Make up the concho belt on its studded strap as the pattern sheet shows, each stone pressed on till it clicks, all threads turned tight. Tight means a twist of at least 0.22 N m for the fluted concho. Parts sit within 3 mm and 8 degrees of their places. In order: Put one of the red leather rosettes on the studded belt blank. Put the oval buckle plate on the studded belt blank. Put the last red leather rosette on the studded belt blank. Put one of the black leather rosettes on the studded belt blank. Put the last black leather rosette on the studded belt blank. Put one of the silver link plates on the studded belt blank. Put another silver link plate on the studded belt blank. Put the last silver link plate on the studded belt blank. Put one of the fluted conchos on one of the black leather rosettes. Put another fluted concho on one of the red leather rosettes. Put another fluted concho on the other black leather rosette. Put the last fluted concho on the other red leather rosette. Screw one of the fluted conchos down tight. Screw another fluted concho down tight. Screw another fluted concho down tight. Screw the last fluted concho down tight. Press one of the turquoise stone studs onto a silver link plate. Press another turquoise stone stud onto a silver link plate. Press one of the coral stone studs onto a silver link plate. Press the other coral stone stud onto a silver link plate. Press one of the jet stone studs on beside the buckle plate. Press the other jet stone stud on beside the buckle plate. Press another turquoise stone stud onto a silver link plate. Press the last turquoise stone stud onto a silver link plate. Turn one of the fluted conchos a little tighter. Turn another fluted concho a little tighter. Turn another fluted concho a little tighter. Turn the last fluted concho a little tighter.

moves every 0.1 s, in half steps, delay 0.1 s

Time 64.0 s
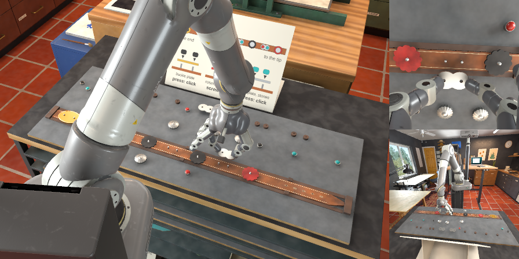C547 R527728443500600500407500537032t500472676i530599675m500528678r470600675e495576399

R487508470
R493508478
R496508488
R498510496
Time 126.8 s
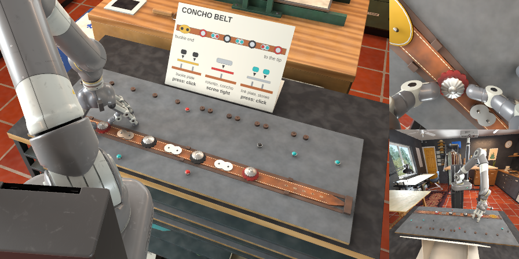C547 R427736476500600501591500541038t500467658i530607670m500529660r470604671e417586419

R501498498i500510492r500511492
R500492500i500507494r500506495
R500486500
R500476500
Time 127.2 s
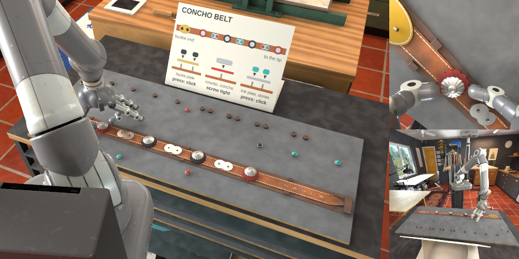C547 R427735476499600500591500541040t500467658i530623658m500531660r470622659e417586419

R500466500498500499500i500501499r500501499
R502448501
R500436500
R501456498
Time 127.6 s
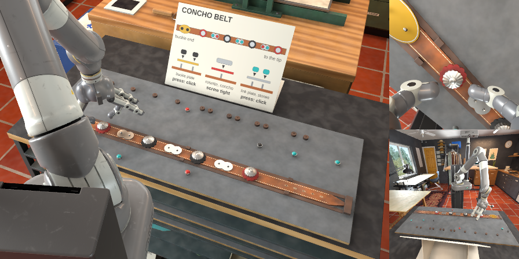C547 R427728476500600500591500541040t500467658i530624657m500531660r470624657e417582414

hold
hold
hold
R501498498
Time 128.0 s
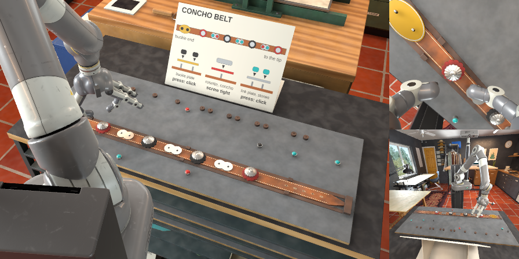C547 R427722476500600500591500541040t500467658i530625657m500531660r470624657e418579411

Rt500498503m500502503
Rt500487512m500515512
Rt500467520m500536519
Rt500450516m500545515
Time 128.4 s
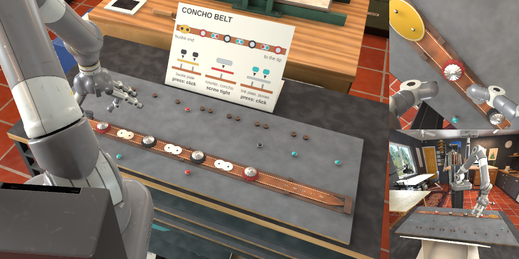C547 R427722476500600500591500541049t500463662i530625657m500536665r470624657e418579411

Rt500456506m500537506
Rt500475500m500525499
Rt500487497
hold
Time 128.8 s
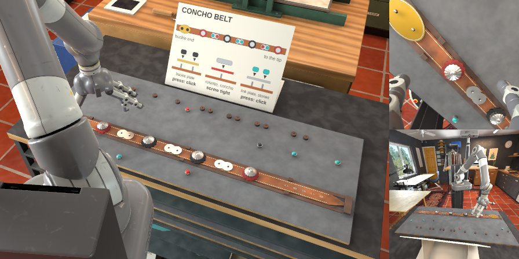C547 R427722476500600500591500541149t500413678i530625657m500585679r470624657e418579411

hold
R500500500500492500500t500507499m500491500
R500500500500480500500t500511500m500488500
R500500500500468500500t500510499m500489499
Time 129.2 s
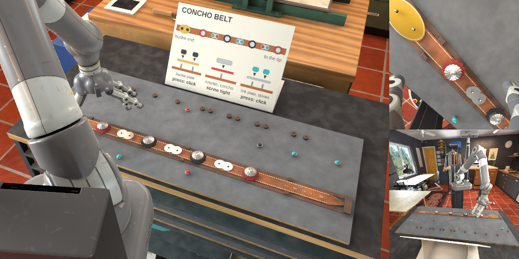C547 R427722476500600500590500543152t500410677i530625657m500588679r470624657e418579411

R500502500500458500500t500509499m500490499
R500502500500452500500t500508500m500489500
R500502500500450500500t500507500m500488500
R500502500502450501500t500507500m500488500
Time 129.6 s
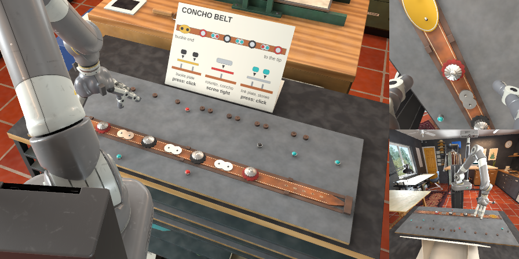C547 R427722476500600500573500568126t500423676i530625657m500572678r470624657e422578412

R500502500502450501500t500507499m500488500
R500500500500450500500t500507499m500488500
R501500498500450500500t500508499m500488500
R500502500500450500500t500509500m500488500
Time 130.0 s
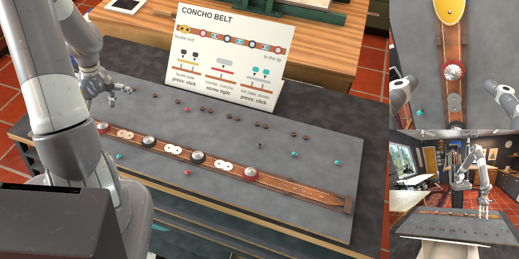C547 R427723476500600500541500591103t500431676i530625657m500557678r470624657e426577413

R500502500500450500500t500509500m500488500
R500502500500448500500t500510500m500488500
R501500498500448500500t500510500m500488500
R501500498500450500500t500510500m500488500
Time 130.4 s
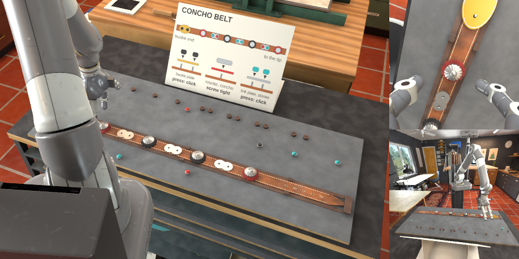C547 R427723476500600500502500600078t500441676i530625657m500543678r470624657e431577414

R500500500500450500500t500511500m500489500
R500500500500450500500t500512500m500495500
R498498499500450500500t500512500m500496500
R498498499500450500500t500512500
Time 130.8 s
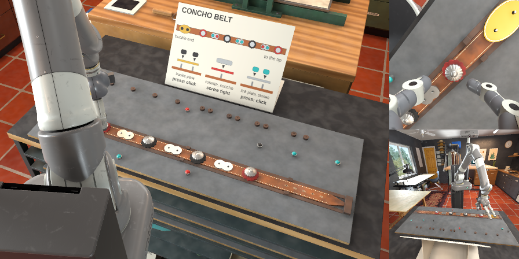C547 R427723476500600500463500593054t500453676i530625657m500530678r470624657e435576415

R500500500500450500500t500512500m500498500
R500500500500450500500t500501500m500498500
R501500498500450500500t500502499i500497502m500493498r500497502
R501500498500450500500t500504500i500501500m500499500r500501500
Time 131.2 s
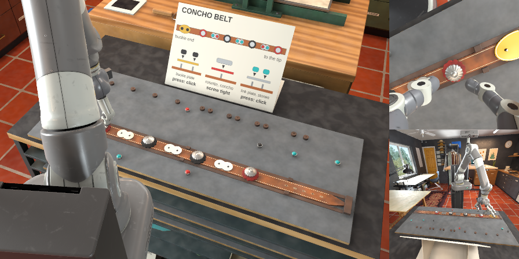C547 R426723476500600500430500572040t500465676i530625657m500528678r470624657e439576416

R500500500500450500500i500501499m500502500
R500500500500450500500m500503501
R500500500500450500500t500501500m500499500
R501500498500450500500t500503499i500497503m500494499r500496503
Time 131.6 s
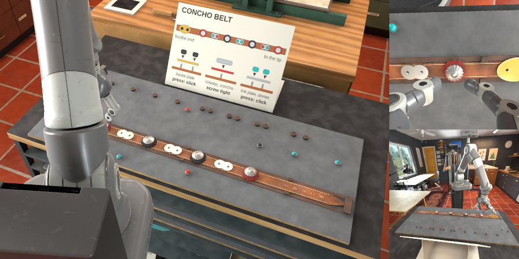C547 R426723476500600500408500539036t500468676i530624657m500527678r470625656e443576417

R500500500500450500500t500502500i500501500m500499500r500499501
R500500500500450500500m500503500r500501499
R500500500500450500500m500504501
R500500500500448500500
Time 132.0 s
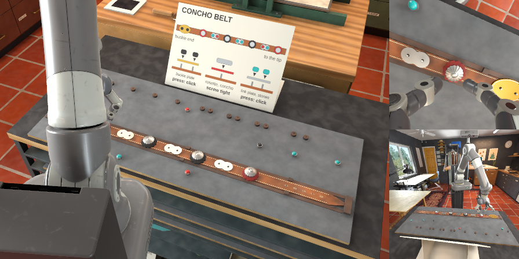C547 R426723476500600500400500501032t500470676i530625657m500525677r470624657e447576417

R500500500500448500500e509502501
R500500500500450500500i500502498
R498500499500450500500
R500500500500450500500
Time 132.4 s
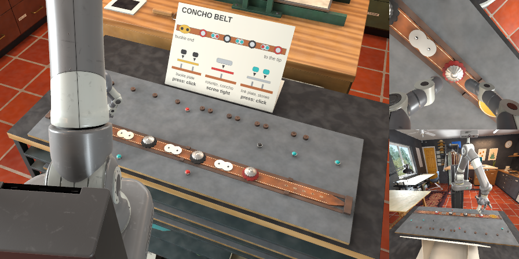C547 R426723476500600500408500462034t500470676i530623659m500527678r470625657e450577418

R501500498500450500500
R498500499500450500500
R498500499500450500500
R500502500500450500500
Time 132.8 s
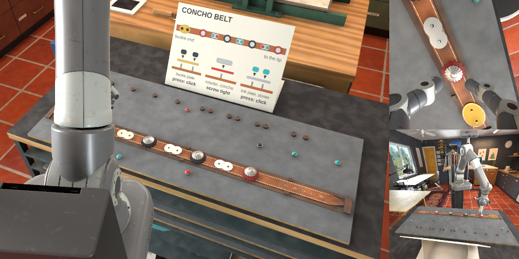C547 R426723475500600500429500429034t500470676i530623659m500527678r470625656e454578419

R502506501500450500500
R500508500500452500500
R498510499500456500500
R500510500500466500500
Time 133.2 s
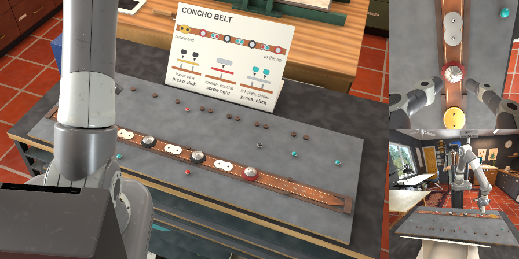C547 R426724476500600500462500408034t500470676i530623659m500527678r470625656e457579420

R500512500502476501500
R500522500502488501500
R501530498
R500528500
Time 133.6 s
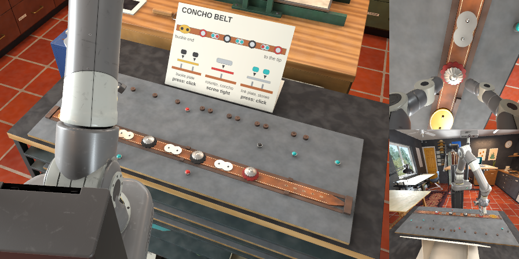C547 R426727475500600500481500402034t500470676i530623659m500527678r470625656e459581423

R500520500
hold
hold
hold
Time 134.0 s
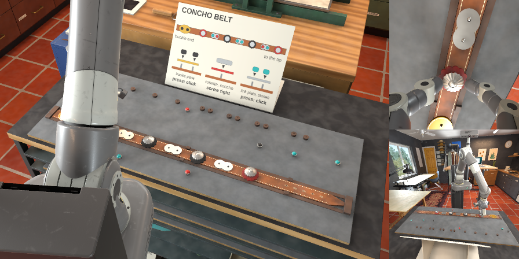C547 R426732475499600500480500402034t500470676i530623659m500527678r470625656e459584425

R500500500t500505500i500502498m500495500
hold
Rt500505500m500495500
Rt500501500m500499500
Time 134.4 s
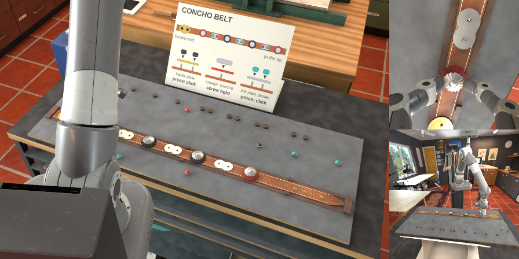C547 R426732476500600500480500402028t500473676i530622660m500524679r470625656e459584425

Rt500503499i500502498m500495498r500498502
Rt500505498i500498502m500492497r500493506
R500500500498514499500i500494505r500493506
R498500499498538499500t500505498i500493505m500493498r500492506
R497502501500566500500i500494505m500495499r500492506
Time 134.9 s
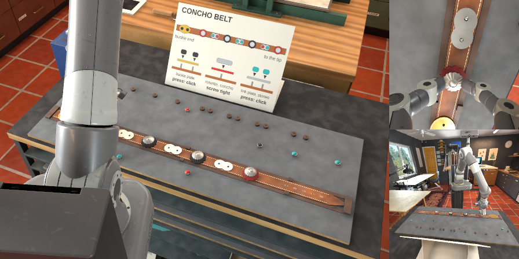C547 R426732475500600500472500404023t500474675i530617664m500520677r470619662e458584425

R499502502500590500500t500504499i500497502r500492506
R500502500500606500500r500492505
R500502500500612500500i500501499r500492505
R499502502500612500500r500492505
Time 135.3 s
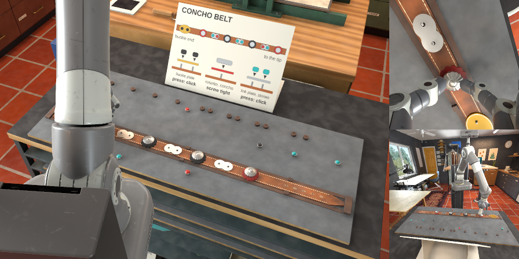C547 R426732476500600500416500445020t500476675i530609670m500519677r470609669e452582424

R499502502500610500500r500492504e451496494
R499502502500610500500
R499502502500612500500
R502502501500612500500i500504497
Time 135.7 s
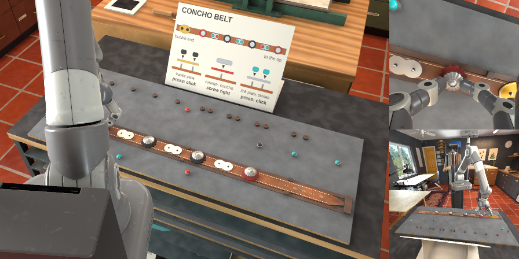C547 R426732476500600500404500527020t500476675i530607671m500519677r470600673e442581422

R502502501500610500500
R500502500499610502500t500503500
R500502500499610502500
R502504501500610500500
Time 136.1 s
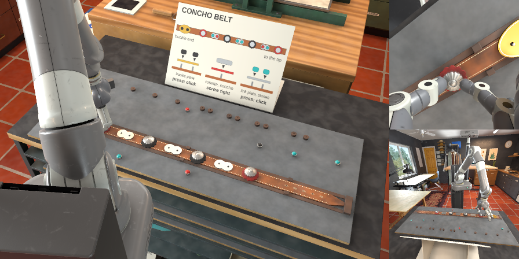C547 R426732476500600500456500590019t500476675i530606671m500519677r470600673e434581421

R500504500500610500500t500503499
R501502498500610500500e447510489
R501504498500610500500
R501504498500612500500m500496499
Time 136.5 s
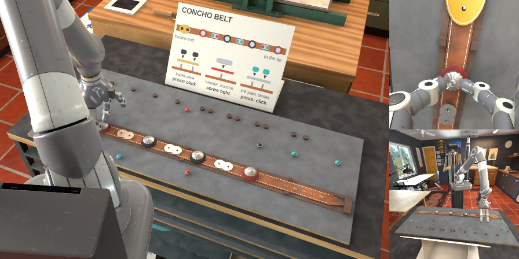C547 R426732476500600500538500592019t500477675i530606671m500519677r470600673e424582418

R501502498500612500500
R501502498500610500500
R501504498498610499500
R499504497498612499500
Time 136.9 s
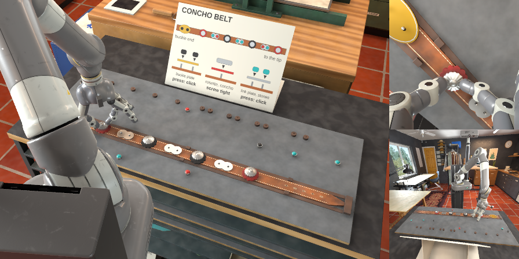C547 R427731476500600500595500532018t500477675i530606671m500519677r470600673e413585416

R499504497500610500500
R499504497500610500500
R499504497500612500500
R498504499500610500500
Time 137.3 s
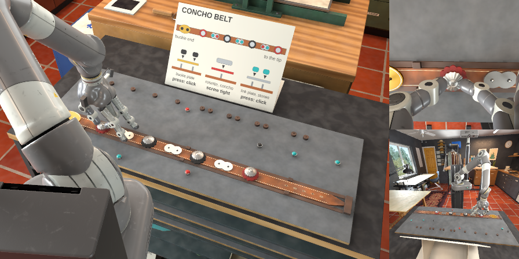C547 R427731476499600500586501450018t500477675i530606671m500519677r470600673e402590413

R498504499498610499500
R498504499498610499500
R497504498500610500500
R498504499500600500500
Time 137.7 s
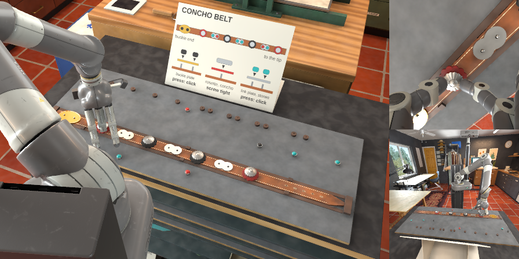C547 R426731475500600500520500402018t500477675i530606671m500519677r470600673e391598410

R497504501500578500500
R497504501498550499500
R500504500498522499500
R500504500500504500500t500503500
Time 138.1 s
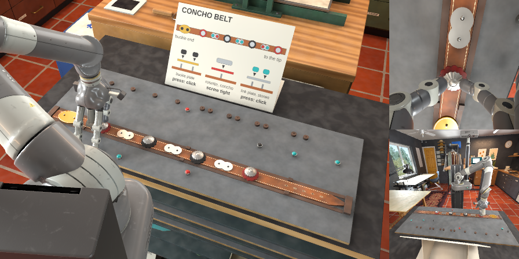C547 R426731475500600500469500405018t500477675i530606671m500519677r470600673e383605407

hold
hold
R500500500t500501500i500502498m500498500
R498498499500496500500t500500499i500501500m500499500
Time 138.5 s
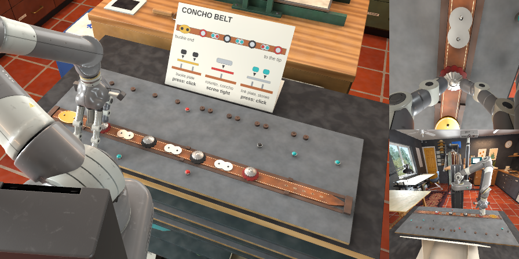C547 R426731476500600500469500405018t500478675i530606672m500519677r470600673e383605407

R500498500500474500500t500498500m500501500
R501498498500448500500t500496500i500502499m500503500
R503498499500420500500t500495500m500505500
R503496499500400500500i500508494m500506500r500511494
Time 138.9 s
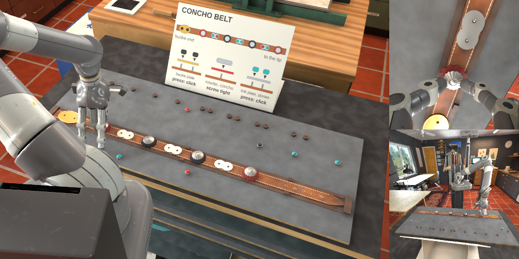C547 R426731475500600500496500400021t500475675i530607671m500521677r470600673e385602408

R502496501500392500500t500496501i500511492m500505501r500515491
R502500501500390500500i500514489m500504501r500515490
R502500501500390500500i500511491r500512491e546470514
R502500501500390500500i500507494r500509494
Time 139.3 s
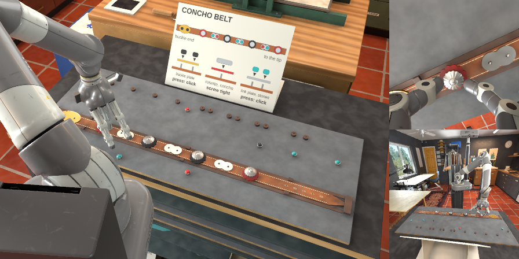C547 R426731476500600500572500430031t500471676i530619662m500526678r470615664e396593411

R502500501500390500500i500504496m500501500r500506496
R501498503500390500500t500499500r500504497
R499498502500390500500r500502498
R500500500500392500500i500501499r500504497
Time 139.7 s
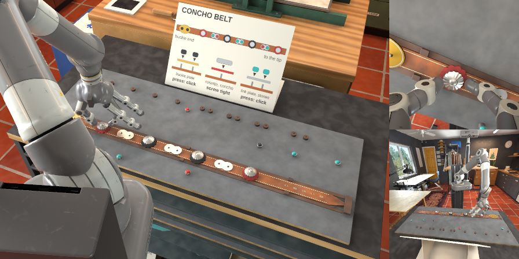C547 R427731476500600500600500508033t500471676i530624657m500527678r470622660e407587414

R500500500500392500500
R499500502500392500500r500502498
R499500502500390500500
R499500502500390500500
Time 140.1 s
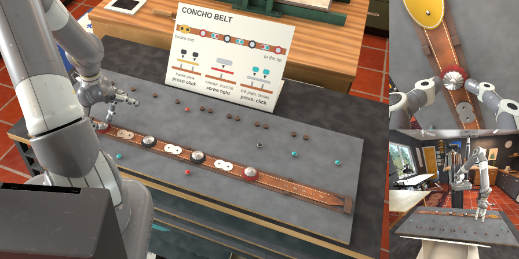C547 R426731476500600500560499580033t500470676i530624657m500527678r470625657e418583416

R500500500500392500500
R498500499497392501500
R498500499498392499500
R500500500500392500500
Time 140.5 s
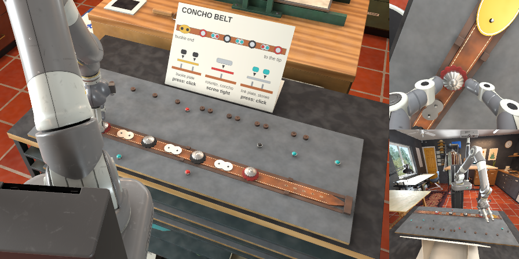C547 R426731476500600500479500598033t500470676i530624657m500527678r470625657e428581419

R498500499499390502500
R498500499500390500500e538500508
R501502498500392500500
R499502497500392500500
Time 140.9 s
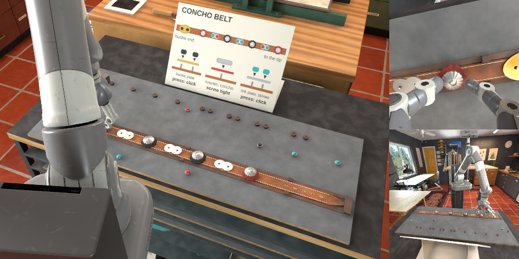C547 R426731476500600500413500549033t500470676i530624657m500527678r470625657e437581421

R501500498500390500500
R501500498500390500500
R501500498500392500500e536504507
R501502498500392500500
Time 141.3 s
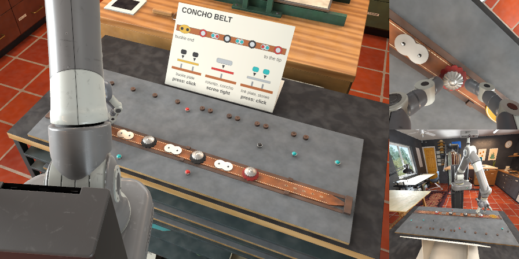C547 R426731476500600500406500467033t500470676i530624657m500527678r470625657e447581423

R501502498500390500500
R501504498500394500500
R501504498500414500500
R500504500500436500500
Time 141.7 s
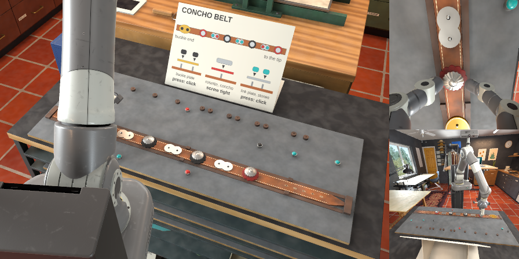C547 R426732475500600500459500409033t500470676i530624657m500527678r470625657e455583424

R500502500500466500500
hold
hold
hold
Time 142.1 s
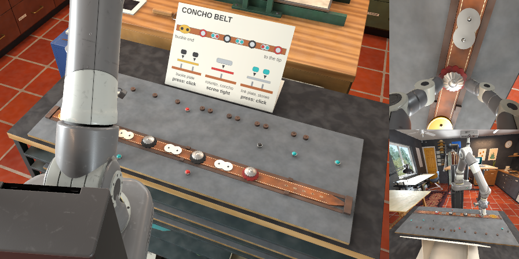C547 R426732475500600500481500402033t500470676i530624657m500527678r470625657e458584425

Rt500505500m500495500
hold
Rm500495500
Rt500499500m500495500
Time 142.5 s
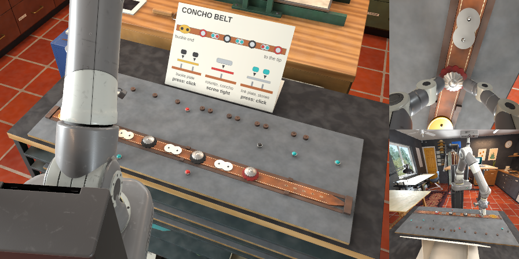C547 R426732475500600500480500402027t500473676i530624657m500524678r470625657e458584425

Rt500501500m500499500
Rt500504499i500497503m500495498r500497503
Rt500507498i500494505m500493497r500493506
Ri500493506r500493506
R500500500500512500500i500492506r500492506
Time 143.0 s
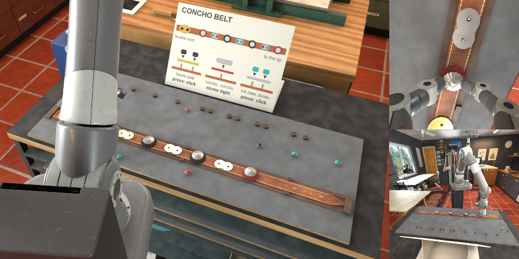C547 R426732475500600500480500402023t500474676i530620660m500521677r470621661e458584425

R500500500500536500500i500492506m500495499r500492506
R500502500500566500500i500492505r500492506
R499502502499592502500i500492505r500492505
R499502502499606502500i500492505r500493504e456494495
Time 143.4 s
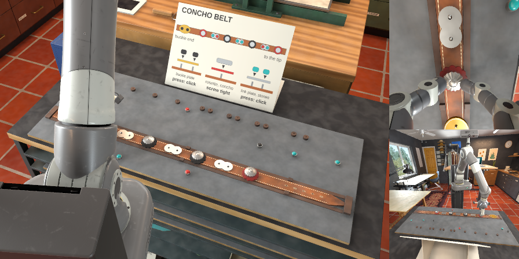C547 R426732476500600501446500416020t500476675i530611667m500520677r470611668e455583425

R499502502498612499500
R497502501498612499500i500494504r500494503
R499502502500610500500i500495503r500494503
R500502500500610500500
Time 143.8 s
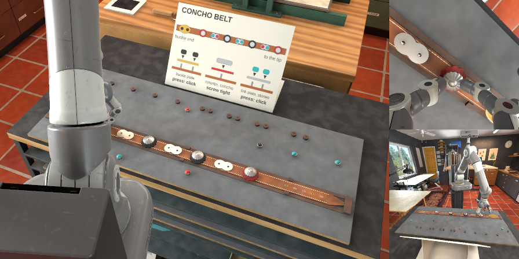C547 R426732476500600500401500485020t500476675i530603672m500519677r470603672e446582423

R500502500500610500500
R499502502500612500500
R500502500500610500500
R500502500500610500500
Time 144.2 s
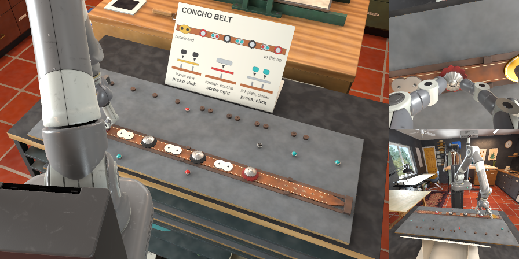C547 R426732476500600500423500564020t500476675i530601673m500519677r470600673e438581421

R502502501500610500500
R502502501500610500500
R500502500500610500500
R500502500500610500500
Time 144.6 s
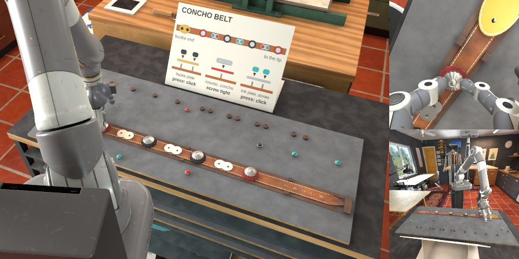C547 R426732476500600500497500600020t500476675i530601673m500519677r470600673e429582420

R501502498500610500500e449512490
R501502498500610500500
R501502498500610500500t500504499
R501502498500610500500
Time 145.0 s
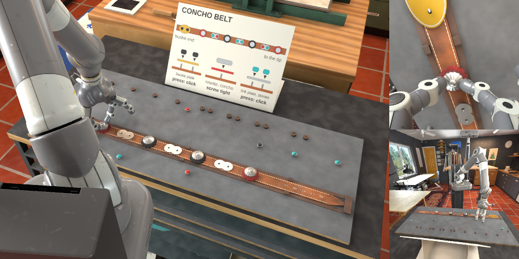C547 R427732476500600500574500568019t500476675i530601673m500519677r470600673e418584417

R501502498500610500500
R499502497500610500500m500495499
R499504497500610500500
R499504497498610499500
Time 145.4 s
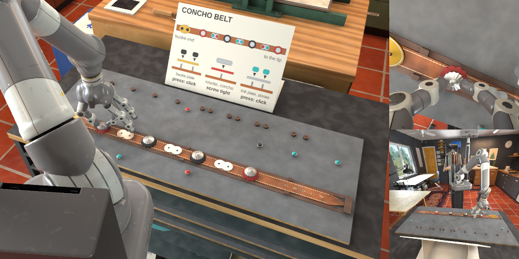C547 R427732476499600500599501490018t500477675i530601673m500519677r470600673e408587415

R499504497498610499500
R498504499500610500500e439540483
R498504499500610500500
R497504498498610499500
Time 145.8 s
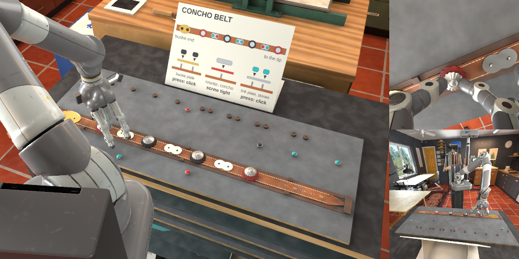C547 R427732476499600500558500418017t500478675i530601673m500519677r470600673e396594411

R496504499498610499500
R497504501500598500500
R497504501500576500500
R498504499500548500500
